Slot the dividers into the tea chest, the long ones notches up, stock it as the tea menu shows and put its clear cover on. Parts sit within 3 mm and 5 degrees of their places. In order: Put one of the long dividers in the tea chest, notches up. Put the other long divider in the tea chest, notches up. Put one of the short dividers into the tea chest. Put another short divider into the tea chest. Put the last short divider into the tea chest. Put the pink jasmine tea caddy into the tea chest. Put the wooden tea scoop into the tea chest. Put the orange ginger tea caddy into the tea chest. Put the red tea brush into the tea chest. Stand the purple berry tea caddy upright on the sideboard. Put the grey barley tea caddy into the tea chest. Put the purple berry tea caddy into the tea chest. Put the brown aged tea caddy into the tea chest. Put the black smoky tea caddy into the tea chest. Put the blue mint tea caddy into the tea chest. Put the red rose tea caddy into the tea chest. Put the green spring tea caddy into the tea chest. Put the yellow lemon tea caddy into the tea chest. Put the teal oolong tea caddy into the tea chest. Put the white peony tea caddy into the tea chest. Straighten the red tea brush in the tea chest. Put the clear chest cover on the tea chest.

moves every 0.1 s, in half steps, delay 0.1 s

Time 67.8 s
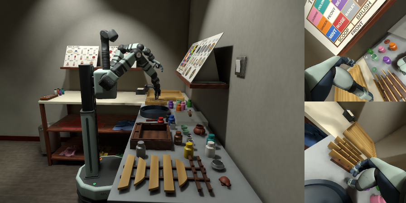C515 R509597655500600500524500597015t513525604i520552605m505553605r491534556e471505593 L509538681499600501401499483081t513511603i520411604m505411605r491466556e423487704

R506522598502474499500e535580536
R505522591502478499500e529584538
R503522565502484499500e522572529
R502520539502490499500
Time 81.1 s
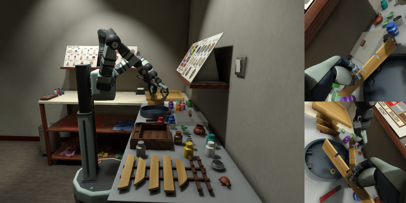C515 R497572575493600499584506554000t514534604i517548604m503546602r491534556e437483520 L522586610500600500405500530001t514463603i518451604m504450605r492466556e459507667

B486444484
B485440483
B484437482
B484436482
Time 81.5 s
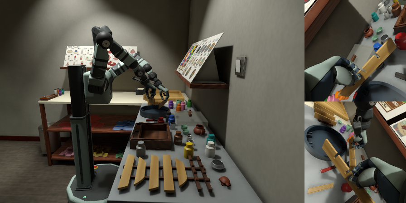C515 R492572544493600499586506550000t514534604i517548604m503546602r491534556e430483492 L520586578500600500406500535001t514463603i518451604m504450605r492466556e459507638

B484435482
L498498501 B484436482
B485438482
B486441483
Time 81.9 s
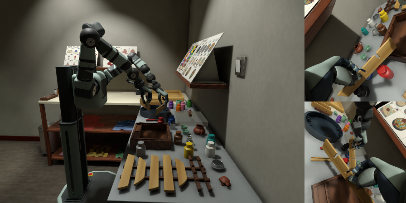C515 R486572510493600500589506545000t514534604i517548604m503546602r491534556e421483462 L515586542500600500408500540001t514463603i518451604m504450605r492466556e458507605

B487445485
B488451487
B489458488
B491465490
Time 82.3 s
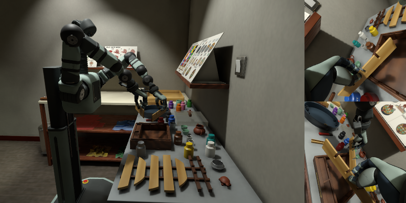C515 R480572483493600500591506541000t514534604i517548604m503546602r491534556e413483439 L510586514500600500410500544001t514463603i518451604m504450605r492466556e456507581

B494473492
B496481494
B498490497
hold
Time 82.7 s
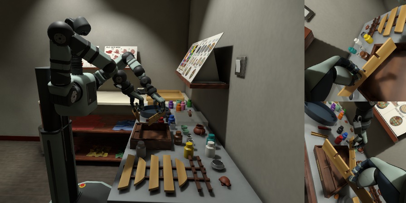C515 R477572473493600500592506540000t514534604i517548604m503546602r491534556e410483429 L508586503500600500411500545001t514463603i518451604m504450605r492466556e455507570

hold
hold
hold
hold
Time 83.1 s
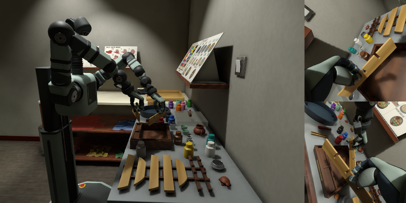C515 R477572474493600500591506540000t514534604i517548604m503546602r491534556e410483429 L508586504500600500411500545001t514463603i518451604m504450605r492466556e455507570

hold
hold
hold
L499492518
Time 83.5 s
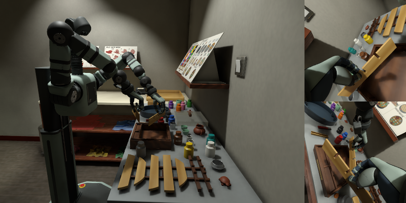C515 R477572473493600500591506540000t514534604i517548604m503546602r491534556e410483429 L508586504500600500411500545001t514463603i518451604m504450605r492466556e455507570

L499484536
L498484564
L499492588
L501496602
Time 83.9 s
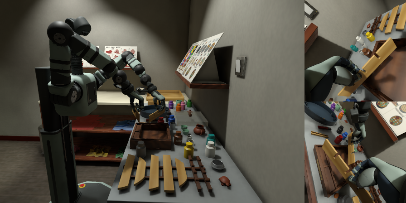C515 R477572473493600500591506540000t514534604i517548604m503546602r491534556e410483429 L508583516500600500411500545001t514463603i518451604m504450605r492466556e452505581

R500500503 L502498606
R510508507500504500500 L502498606e470516587
R525520514500510500500 L500500607
R549538526500518503500 L503500608
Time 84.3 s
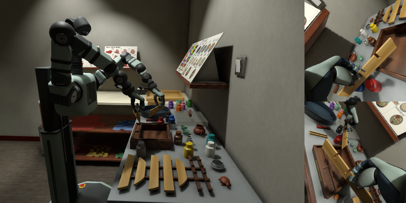C515 R480574475493600500593507537000t514534604i517548604m503546602r491534556e414483432 L509583539500600500411500545001t514463603i518451604m504450605r492466556e445508600

R569552536500524503500 L502500606
R577560540500528503500 L503502600
R577560540500530503500 L503504590
R574560535501528502500 L500506567
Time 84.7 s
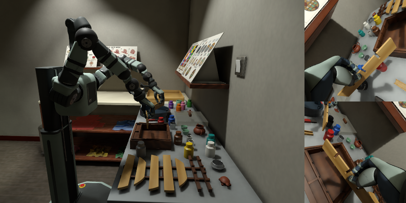C515 R496586483490599501598510517000t514534604i517548604m503546602r491534556e433489447 L510584561500600499411500545001t514463603i518451604m504450605r492466556e436512614

R566558531501524502500 L497510542
R548548521500518500500 L497508520
R528536511500512500500
R511518504
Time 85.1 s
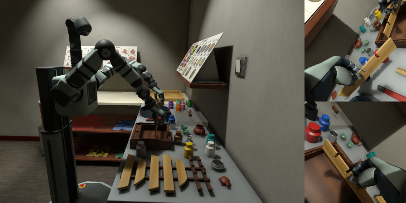C515 R508597488489599503599511503000t514534604i517548604m503546602r491534556e445498457 L510586567500600500411500545001t514463603i518451604m504450605r492466556e434514617

R500504500
hold
hold
hold
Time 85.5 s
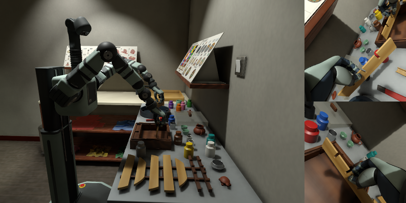C515 R508597488489599503599511503000t514534604i517548604m502546602r491534556e446499457 L510586567500600500411500545001t514463603i518451604m504450605r492466556e434514617

hold
L499498496
R499500496 L498496494
hold
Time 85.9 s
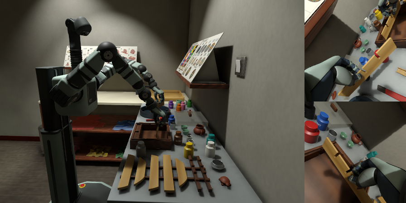C515 R508598488489599503599511503000t514534604i517548604m502546602r491534556e446499457 L510586566500600500411500545001t514463603i518451604m504450605r492466556e434514616

R498498497
hold
hold
R499498496499496496500
R498496491499486488500
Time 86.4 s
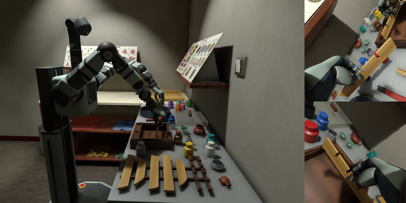C515 R508598488490599503599510503000t514534604i517548604m502546602r491534556e446499457 L510586566500600500411500545001t514463603i518451604m504450605r492466556e434514616

R497498490499484486500
R497502492
R498508497500496497500
R499510498
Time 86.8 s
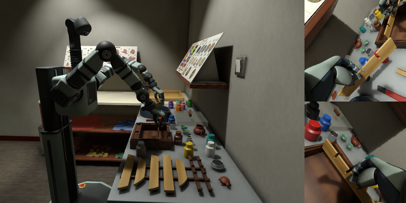C515 R508598487497600502599503511000t514534604i517548604m503546602r491534556e446499455 L510585566500600500411500545001t514463603i518451604m504450605r492466556e434514616

R499510498
R497510500
R497510500
R496510498
